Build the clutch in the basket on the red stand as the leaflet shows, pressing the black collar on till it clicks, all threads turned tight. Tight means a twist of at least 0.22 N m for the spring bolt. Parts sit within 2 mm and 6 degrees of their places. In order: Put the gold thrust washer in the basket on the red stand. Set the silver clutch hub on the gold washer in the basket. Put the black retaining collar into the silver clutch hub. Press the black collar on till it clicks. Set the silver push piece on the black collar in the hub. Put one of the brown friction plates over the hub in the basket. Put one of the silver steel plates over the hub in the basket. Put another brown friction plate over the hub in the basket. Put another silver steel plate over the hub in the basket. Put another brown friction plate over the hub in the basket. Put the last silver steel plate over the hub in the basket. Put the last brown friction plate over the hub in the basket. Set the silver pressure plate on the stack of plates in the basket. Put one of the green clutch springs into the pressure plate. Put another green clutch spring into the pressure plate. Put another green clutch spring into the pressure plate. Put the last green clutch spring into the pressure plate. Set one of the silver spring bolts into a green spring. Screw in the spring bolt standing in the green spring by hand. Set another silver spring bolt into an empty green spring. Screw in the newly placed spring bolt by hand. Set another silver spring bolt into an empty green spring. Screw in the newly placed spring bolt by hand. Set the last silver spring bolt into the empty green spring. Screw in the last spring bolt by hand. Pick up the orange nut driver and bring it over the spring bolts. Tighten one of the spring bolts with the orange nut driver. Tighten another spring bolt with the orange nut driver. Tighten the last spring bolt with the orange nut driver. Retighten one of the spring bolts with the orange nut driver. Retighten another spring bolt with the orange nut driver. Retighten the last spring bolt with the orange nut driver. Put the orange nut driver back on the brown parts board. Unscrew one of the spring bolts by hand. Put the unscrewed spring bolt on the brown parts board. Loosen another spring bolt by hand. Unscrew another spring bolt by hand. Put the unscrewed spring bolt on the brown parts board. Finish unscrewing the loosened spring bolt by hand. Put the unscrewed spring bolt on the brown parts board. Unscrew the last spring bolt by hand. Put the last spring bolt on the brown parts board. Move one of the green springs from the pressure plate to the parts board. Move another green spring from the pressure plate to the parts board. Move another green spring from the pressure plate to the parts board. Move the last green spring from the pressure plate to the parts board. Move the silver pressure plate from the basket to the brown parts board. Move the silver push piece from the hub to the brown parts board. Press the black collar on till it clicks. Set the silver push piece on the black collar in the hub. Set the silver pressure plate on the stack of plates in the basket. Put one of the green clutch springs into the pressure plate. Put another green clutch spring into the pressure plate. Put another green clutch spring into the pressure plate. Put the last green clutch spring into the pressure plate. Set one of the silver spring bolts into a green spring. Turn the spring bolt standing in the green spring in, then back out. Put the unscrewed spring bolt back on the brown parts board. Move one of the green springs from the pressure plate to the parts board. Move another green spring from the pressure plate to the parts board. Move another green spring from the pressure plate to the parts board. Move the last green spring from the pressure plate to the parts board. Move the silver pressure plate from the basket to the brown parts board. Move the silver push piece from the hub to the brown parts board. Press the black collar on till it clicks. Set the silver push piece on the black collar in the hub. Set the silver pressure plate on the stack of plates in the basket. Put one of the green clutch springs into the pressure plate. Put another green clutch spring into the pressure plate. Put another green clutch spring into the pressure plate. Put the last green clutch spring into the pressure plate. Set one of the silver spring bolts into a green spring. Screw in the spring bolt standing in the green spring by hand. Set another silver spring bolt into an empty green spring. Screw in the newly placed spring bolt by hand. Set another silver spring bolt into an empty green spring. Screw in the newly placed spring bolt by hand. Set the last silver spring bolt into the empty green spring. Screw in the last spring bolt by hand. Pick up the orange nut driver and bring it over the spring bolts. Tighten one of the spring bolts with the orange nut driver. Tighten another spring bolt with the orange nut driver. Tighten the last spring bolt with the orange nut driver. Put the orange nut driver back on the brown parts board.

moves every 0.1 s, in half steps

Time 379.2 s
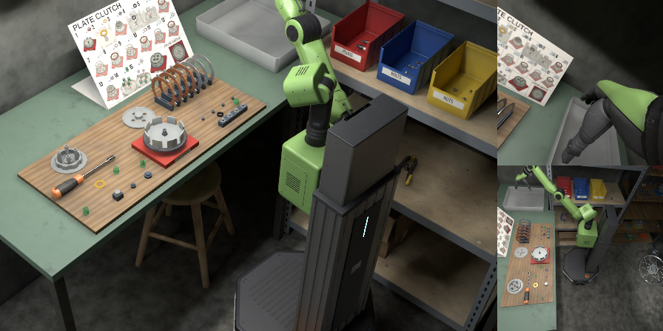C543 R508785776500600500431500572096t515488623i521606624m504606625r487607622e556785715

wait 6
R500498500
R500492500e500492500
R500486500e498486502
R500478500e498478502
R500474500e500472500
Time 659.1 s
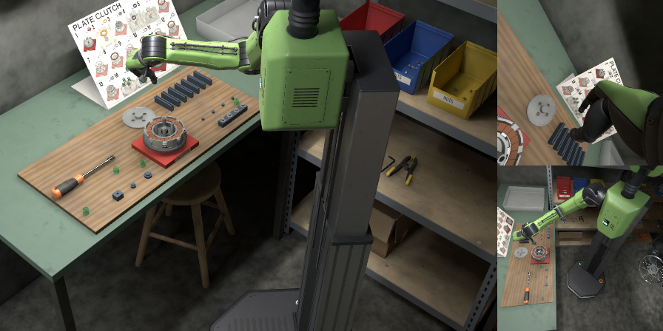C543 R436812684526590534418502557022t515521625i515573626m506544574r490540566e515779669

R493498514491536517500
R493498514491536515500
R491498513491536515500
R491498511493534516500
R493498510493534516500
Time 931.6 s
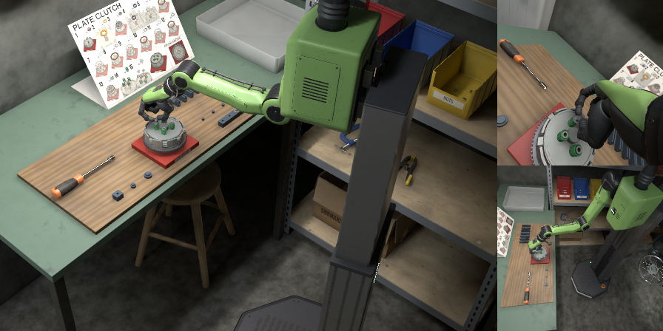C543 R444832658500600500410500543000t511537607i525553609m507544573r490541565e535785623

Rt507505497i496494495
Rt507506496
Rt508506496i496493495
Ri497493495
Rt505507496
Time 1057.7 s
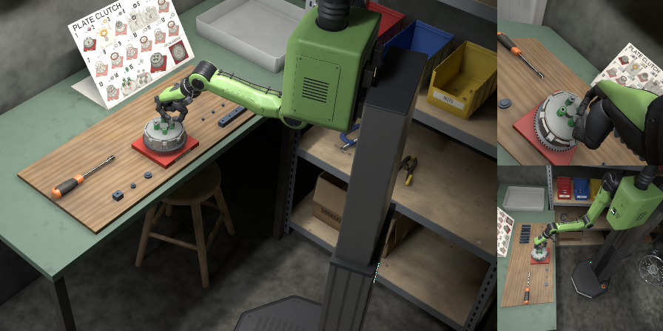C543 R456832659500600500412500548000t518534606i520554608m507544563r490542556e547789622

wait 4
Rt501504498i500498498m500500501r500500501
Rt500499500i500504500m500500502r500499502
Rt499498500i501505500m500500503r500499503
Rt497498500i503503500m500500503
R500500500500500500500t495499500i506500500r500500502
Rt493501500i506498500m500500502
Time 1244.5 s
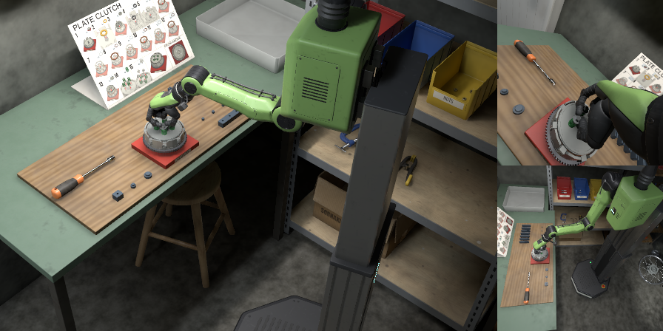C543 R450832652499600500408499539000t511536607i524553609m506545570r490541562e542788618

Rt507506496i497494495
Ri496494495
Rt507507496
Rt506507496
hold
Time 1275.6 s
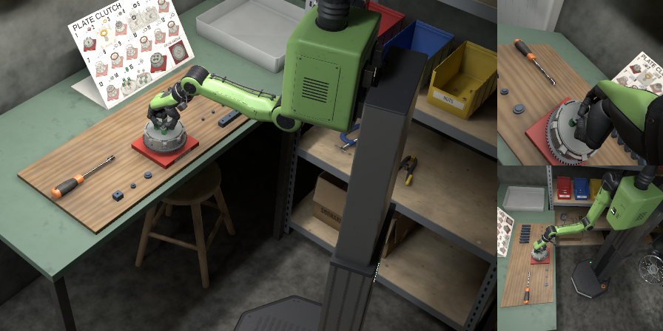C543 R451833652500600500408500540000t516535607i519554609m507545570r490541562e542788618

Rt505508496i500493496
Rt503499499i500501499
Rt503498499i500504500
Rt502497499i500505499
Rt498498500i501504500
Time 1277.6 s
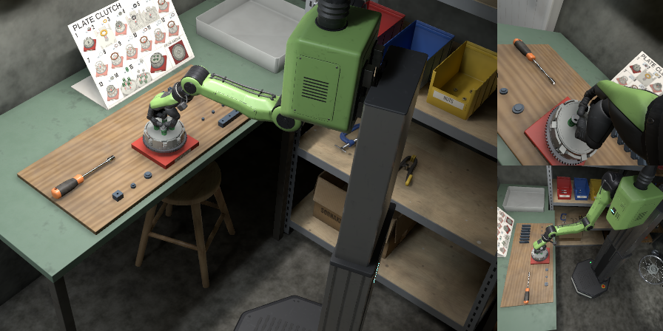C543 R451833653500600500408500540000t514536607i521553609m507545570r490541562e542788618

Rt504498500i498501500
Ri498503499
Rt505496499i498506499
Rt502498499i500505500
Rt496499499i503502500
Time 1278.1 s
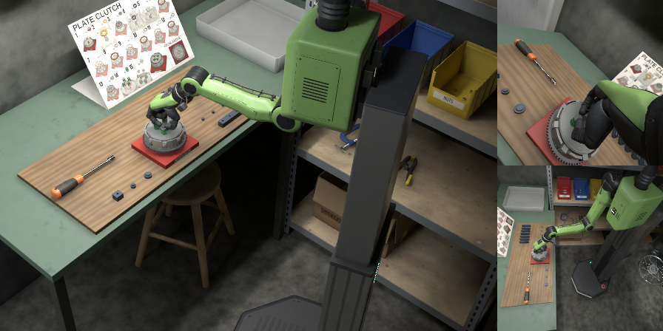C543 R451833652500600500408500540004t518532606i519559608m507545570r490541562e542788618

Rt492501500i507499500
Rt491502500i508497500
Rt494502501i505496500
Rt499504500i500494499
Rt504507498i496492497
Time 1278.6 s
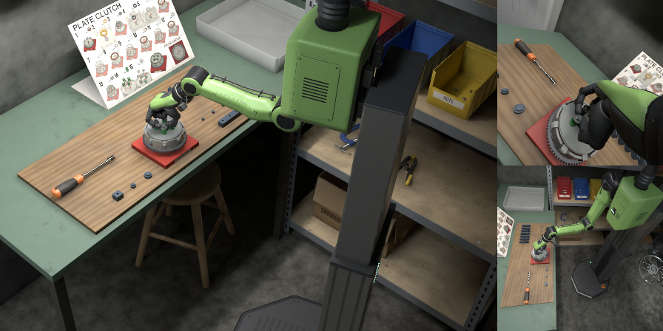C543 R451833652500600500408500540000t509536606i526553608m507545570r490541562e542788618

Rt506509497i494491496
Rt506505499i496493497
hold
Rt506506497i497493496
Rt505506496i495494495
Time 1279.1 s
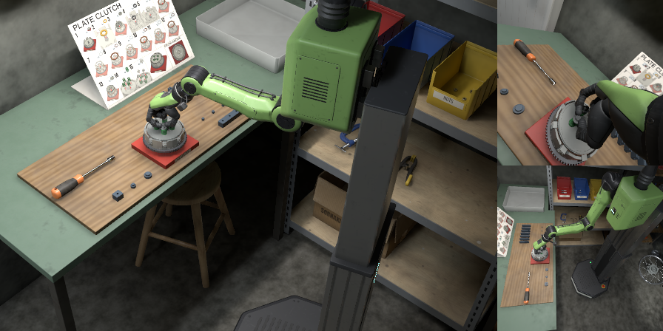C543 R451833652500600500408500540000t513536607i524553609m507545570r490541562e542788618

Rt506506496
Ri498493495
Rt505508496
Ri500494496
Rt505508495
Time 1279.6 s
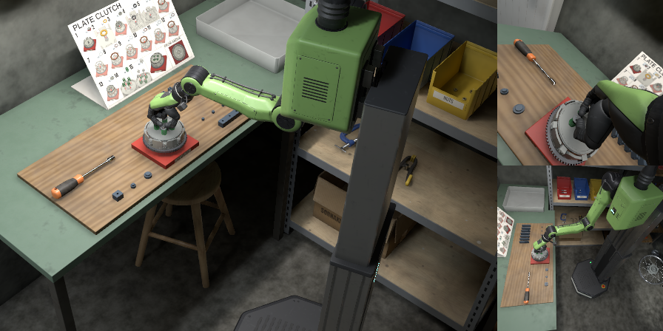C543 R451833652500600500408500540000t516534607i519554608m507545570r490541562e542788618

Rt502500499i499502500
Rt502498499i499505500
hold
Rt498498500i502503500
Rt494500500i506501500
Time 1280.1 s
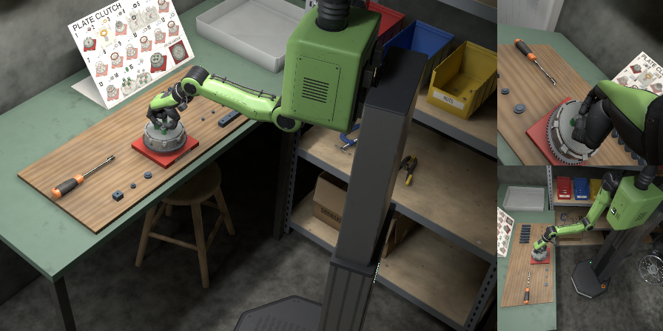C543 R451833652500600500408500540004t517533606i520558608m507545570r490541562e542788618

Rt491501500i509498500
Rt492502500
Rt497503500i502495500
Rt503506499i497493498
Rt506509498i494491497
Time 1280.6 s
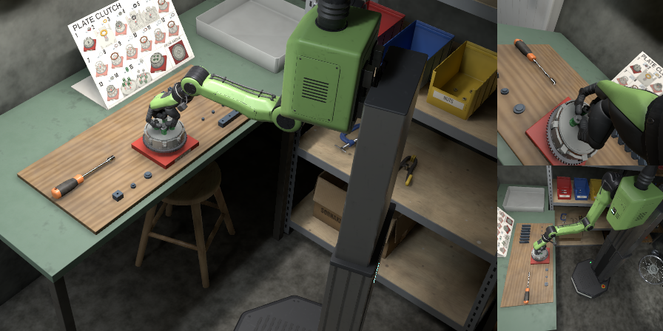C543 R451833652500600500408500540000t510537606i526553608m507545570r490541562e542788618

Rt506506499
Rt506505498i496493496
hold
Rt506506496
Rt506506496
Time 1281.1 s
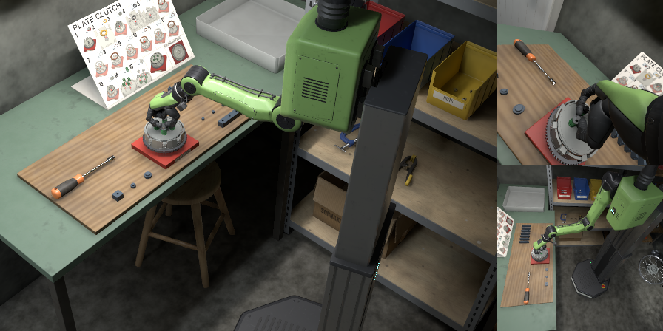C543 R450833652500600500408500540000t512536607i524553609m507545570r490541562e542788618

Rt507507496i497493496
Rt507507496i496494496
Rt507507496
Rt507507496
Rt505498500i499501500
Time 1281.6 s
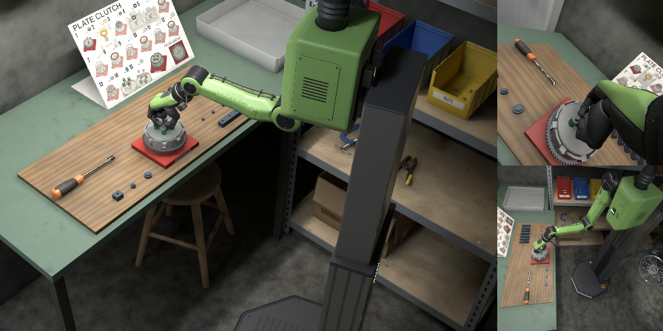C543 R450833652500600500408500539000t513536607i519553608m507545570r490541562e542788618

Ri499504500
Rt505497499i499506500
Rt500498499i501504500
Rt496499500i505502500
Rt492501500i508499500
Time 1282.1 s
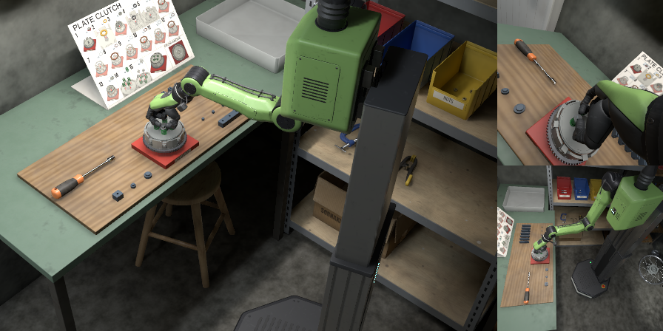C543 R451833652500600500408500540004t515533606i522559608m507545570r490541562e542788618

Rt491502500i507497500
Rt494503500i503496500
Rt501505499i499494498
Rt505508498i495491497
Rt506508497i495491496
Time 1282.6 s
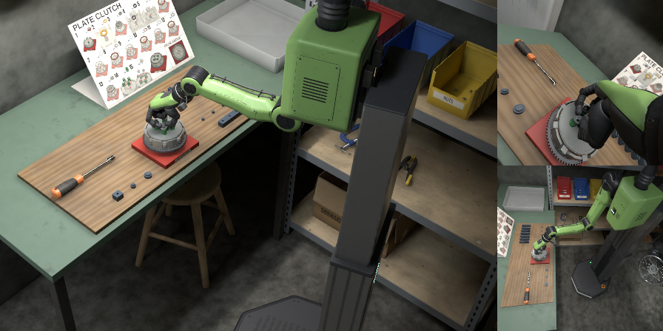C543 R450833652500600500408500540000t510537606i525553608m507545570r490541562e542788618

Rt506505499i496493497
Rt506505498
Rt507505497
Ri496493495
Rt507506496
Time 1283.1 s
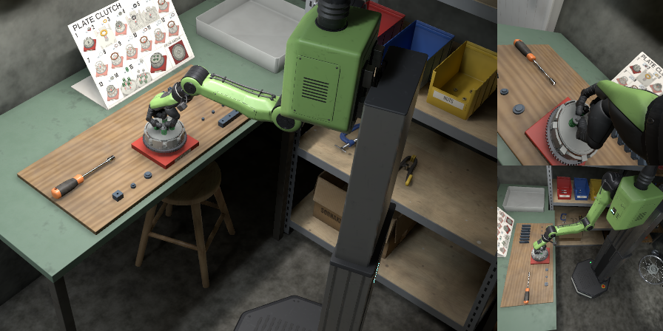C543 R450833652500600500408500540000t513536607i523553609m507545570r490541562e542788618

Rt507507496i496493495
Ri497493495
Rt505508496
Ri501493496
Rt503499499i500502499
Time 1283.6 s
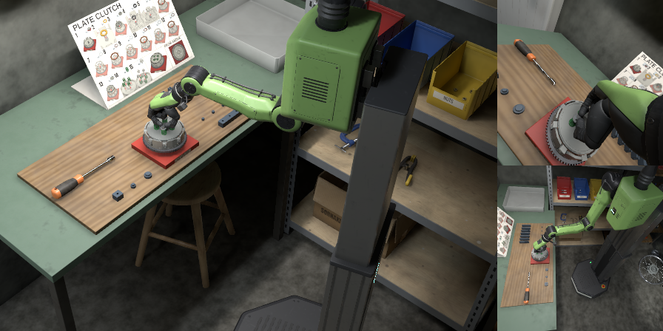C543 R451833652500600500408500540000t516535607i519554609m507545570r490541562e542788618

Rt503498499i500505499
Rt501497499
Rt497498500i503503500
Rt492500500i506500500
Rt490502500i508497500
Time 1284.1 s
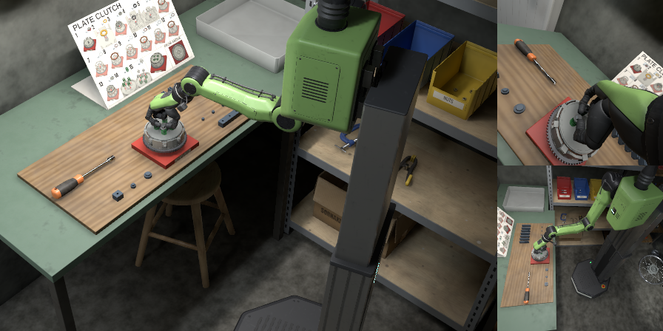C543 R451833652500600500408500540003t513533606i523558608m507545570r490541562e542788618

Ri505496500
Rt498504500i501495500
Rt504507499i497493498
R500500500t507509498i495491497
Rt506505498
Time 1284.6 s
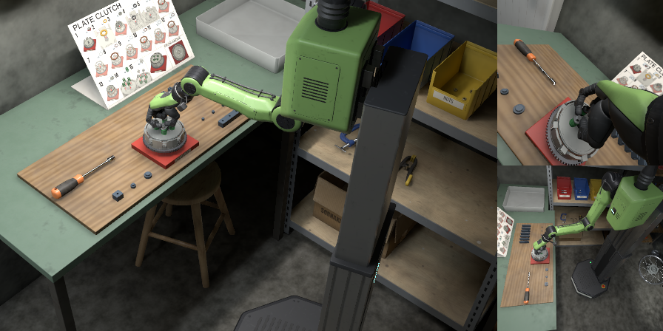C543 R450833652500600500408500540000t510537607i526553609m507545570r490541562e542788618

Rt506505498
Ri496493495
Rt507505497
Ri495494495
Rt508506496
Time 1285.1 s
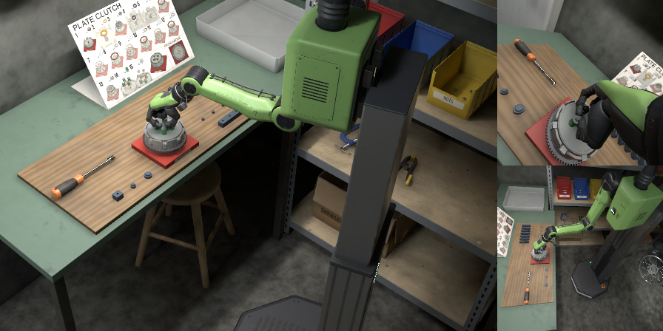C543 R451833652500600500408500540000t513535607i523554609m507545570r490541562e542788618

hold
hold
Rt505508496i500493496
Rt503500499i499501499
Rt503498499i499504499
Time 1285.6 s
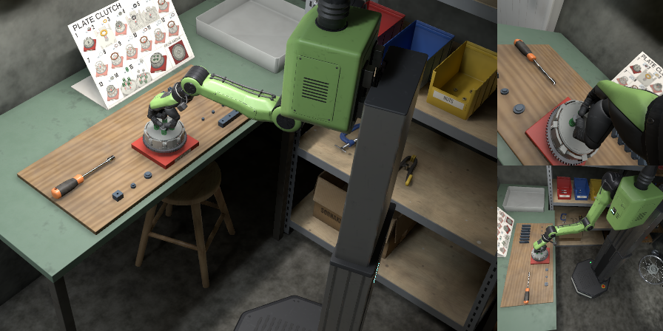C543 R451833652500600500408500540000t518535607i519555609m507545570r490541562e542788618

Ri499505499
Rt498498500i501504500
Rt494499500i505501501
Rt491501500i508499501
Rt491502500i507497500
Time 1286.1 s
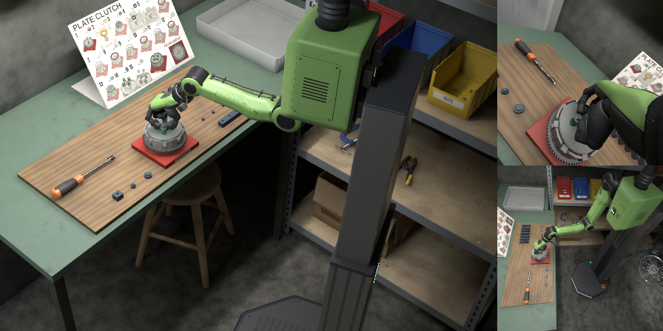C543 R451833652500600500408500540003t512533606i525558609m507545570r490541562e542788618

Rt496503500i503496499
Rt501506499i498493498
Rt505508498i495491497
Rt507506498i495492497
hold
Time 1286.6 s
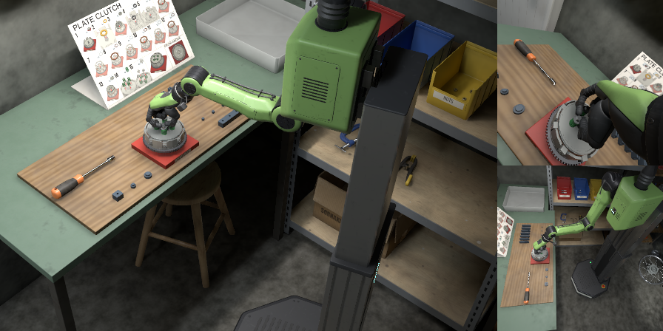C543 R450833652500600500408500540000t510537607i524553609m507545570r490541562e542788618

Ri497493496
Rt506506497
Rt506506497i497494496
Rt506506496
Rt507506496
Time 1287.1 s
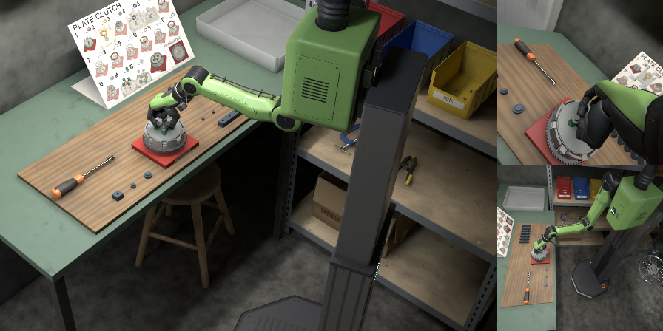C543 R451833652500600500408500540000t513536607i521553609m507545570r490541562e542788618

Ri499494496
Rt507506496
Rt505498500i498501500
Ri498504500
Rt505497500i498506500
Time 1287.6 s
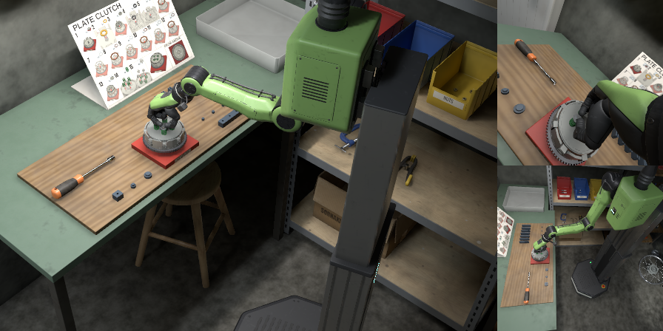C543 R451833652500600500408500539001t517534607i519556608m507545570r490541562e542788618

Ri500504500
Rt496499500i504502500
Rt492500500i507500500
Rt490502500i508497500
Rt494502500i505496500
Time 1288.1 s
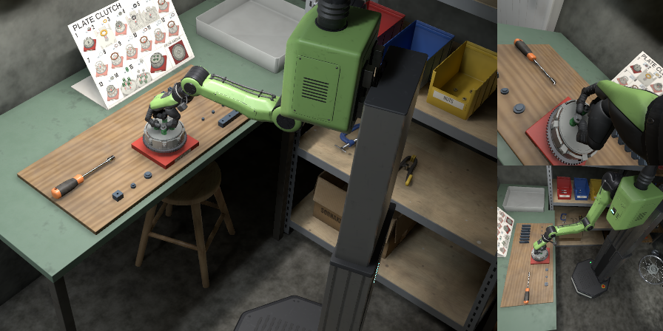C543 R451833652500600500408500540002t509534607i526557608m507545570r490541562e542788618

Rt500505499i500494499
Rt505507498i496492497
Rt506509497i494491496
Rt506505499
Rt506505498i496493496
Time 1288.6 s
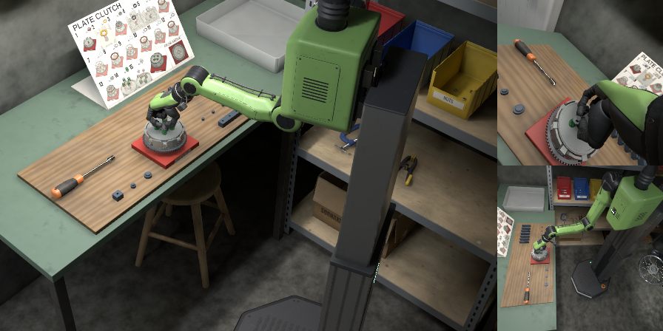C543 R451833652500600500408500540000t511537607i522553608m507545570r490541562e542788618

Rt506506497i499494497
Rt506506496
Rt506506496i499495496
Rt507506496i498494496
hold
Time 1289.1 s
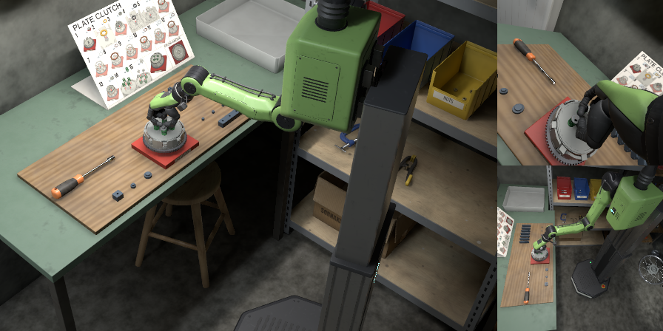C543 R451833653500600500408500540000t513537607i520553608m507545570r490541562e542788618

Rt507506496
hold
Rt506498500i499503500
Rt506496499i499506500
Rt505496499
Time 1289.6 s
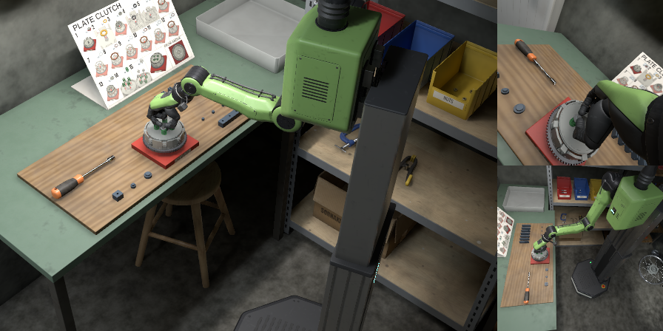C543 R451833652500600500408500539002t518534606i519557608m507545570r490541562e542788618

Rt499498500i502503500
Rt494500500i506500500
Rt491502501i508498500
Rt492502500i506497500
Rt497504500i502495499
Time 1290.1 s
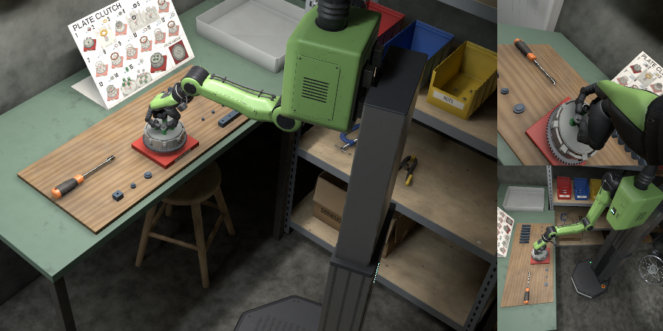C543 R451833652500600500408500540001t509534606i527556608m507545570r490541562e542788618

Rt502506499i497493498
Rt506509498i495491497
Rt506506498i495493497
Rt506505498
hold
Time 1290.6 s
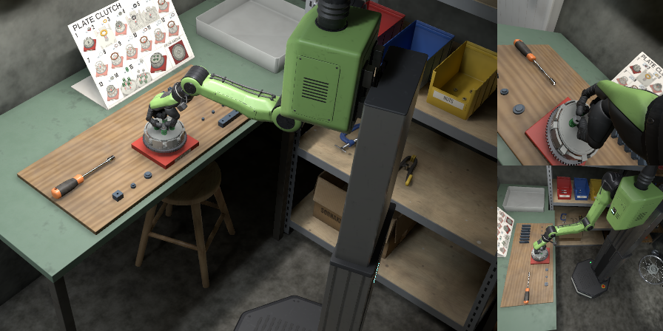C543 R450833652500600500408500540000t511536607i523553609m507545570r490541562e542788618

Rt507506497
Rt506506496i498494496
Rt507506496
Ri498494496
hold
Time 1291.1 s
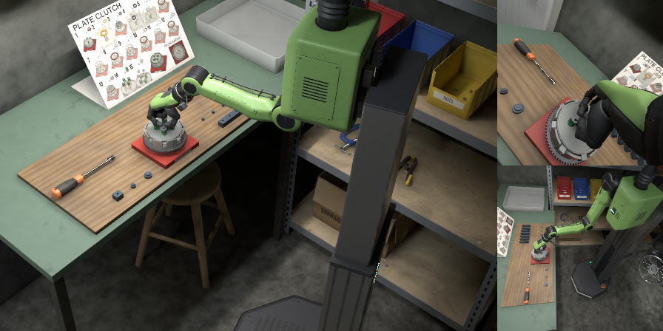C543 R451833652500600500408500540000t514536607i521553608m507545570r490541562e542788618

Rt506507496
Rt504498500i498501500
Rt505497499i498504500
Rt505496499i498506500
Rt501498499i501504500
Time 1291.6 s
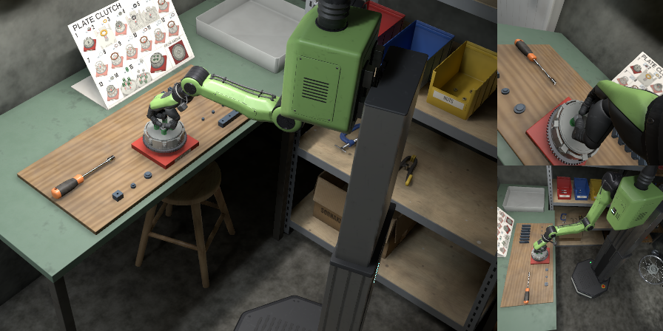C543 R451833652500600500408500539003t518533606i518557608m507545570r490541562e542788618

Rt495499500i504502500
Rt492501500i508499500
Rt491502500i507497500
Rt495503500i504496499
Rt500505499i499494498
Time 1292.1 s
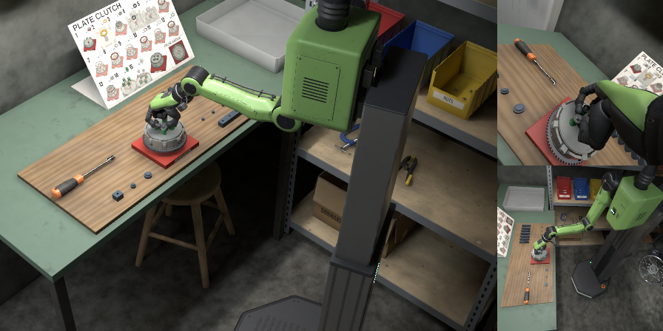C543 R451833652500600500408500540000t508535606i527555608m507545570r490541562e542788618

Rt505508498i496492497
Rt506508498i495491497
Rt506505499i496493497
hold
Rt507505497
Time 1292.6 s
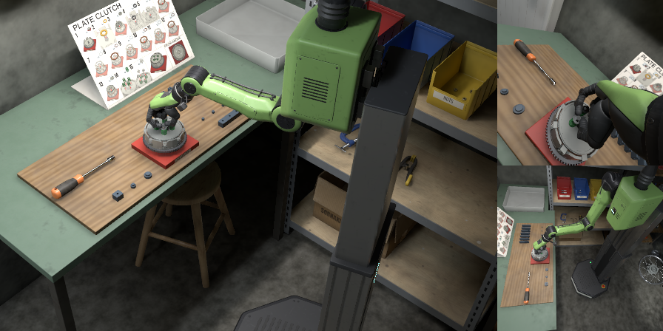C543 R451833652500600500408500540000t511537607i526552609m507545570r490541562e542788618

Ri495494495
Rt508506496
hold
Ri498493495
Rt505508496
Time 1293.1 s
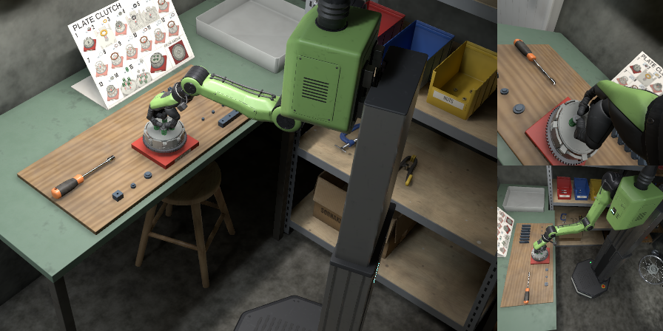C543 R451833652500600500408500540000t516535607i520554609m507545570r490541562e542788618

Ri499493496
Rt503499499i499502499
Rt503498499i499505499
R500502500t501497499
Rt497498500i503503500
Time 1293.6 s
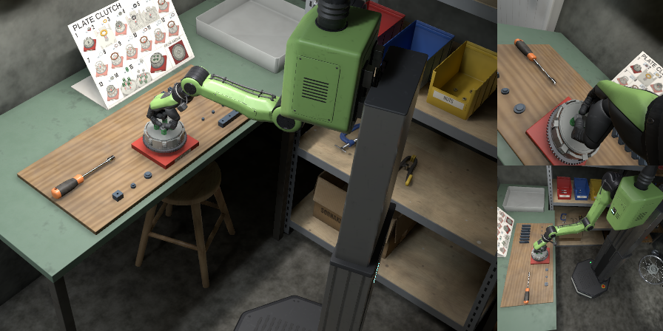C543 R451833652500600500408500540003t518533606i519558607m507545570r490541562e542788618

Rt492500501i506500501
Rt490502501i508497501
Ri505496500
Rt498504499i501495499
Rt504507498i497493497
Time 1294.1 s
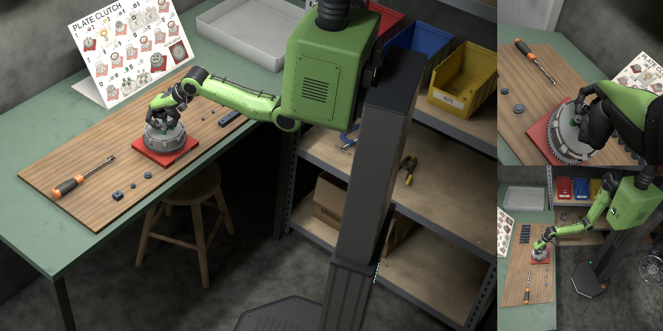C543 R451833652500600500408500540000t509536606i526554608m507545570r490541562e542788618

Rt506509497i495491496
Rt506505499
Rt506505498
hold
Rt507505497
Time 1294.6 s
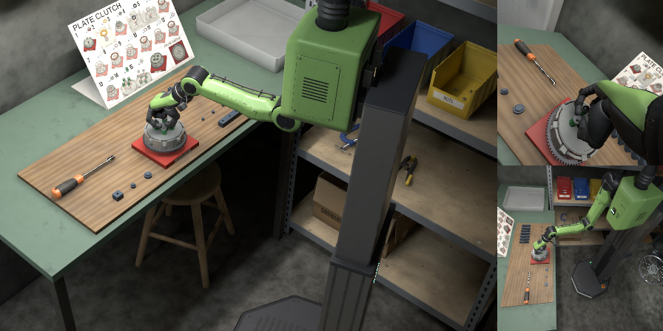C543 R450833652500600500408500540000t511537607i526552609m507545570r490541562e542788618

Ri495494495
Rt508506496
Ri495494495
Rt506507496i497493496
Ri499493496
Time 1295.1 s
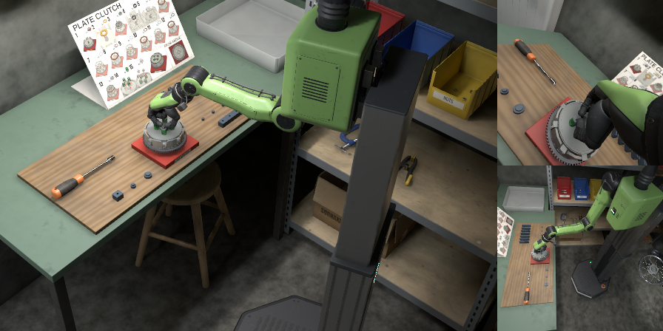C543 R451833652500600500408500540000t516535607i519554609m507545570r490541562e542788618

Rt502500499i500501500
Rt502498499i500504499
Rt502497499i500505499
Rt498498500i501504500
Rt494500500i505501500
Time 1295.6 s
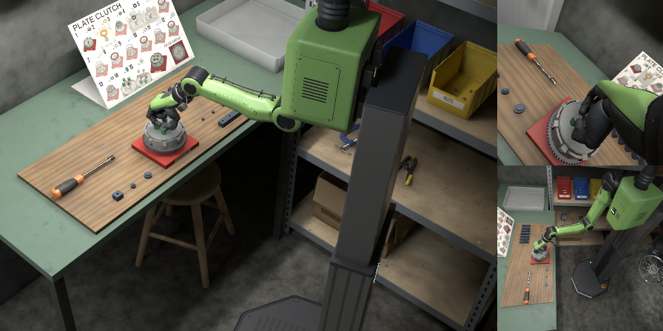C543 R451833652500600500408500540004t517532606i519559608m507545570r490541562e542788618

Rt491501500i508498500
Rt492502500i507497500
Rt496503500i503496500
Rt502506500i498493499
Rt506508498i495491497
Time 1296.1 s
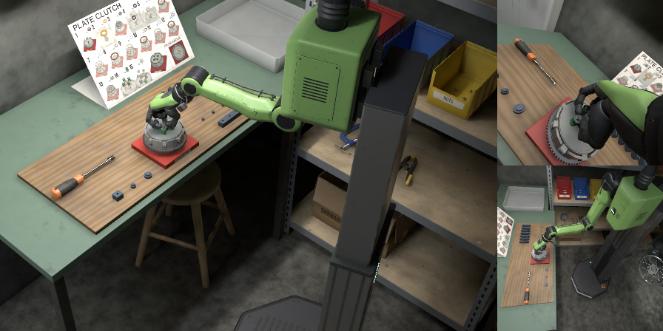C543 R451833652500600500408500540000t510537606i526553608m507545570r490541562e542788618

Rt507506498i495492497
hold
hold
Rt506506497i496493495
Rt506506496
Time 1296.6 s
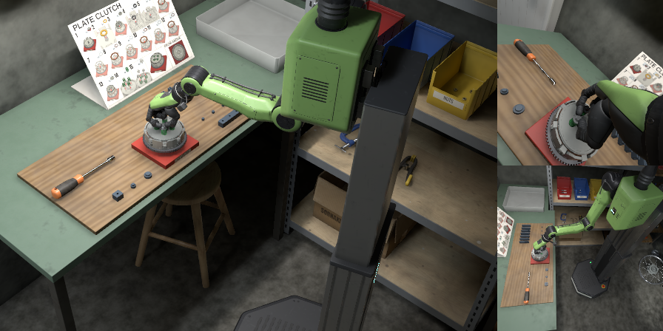C543 R450833652500600500408500540000t513536607i523554609m507545570r490541562e542788618

Rt506507496
Rt506507496i498493495
hold
Rt505508496
Rt502500499i499500499
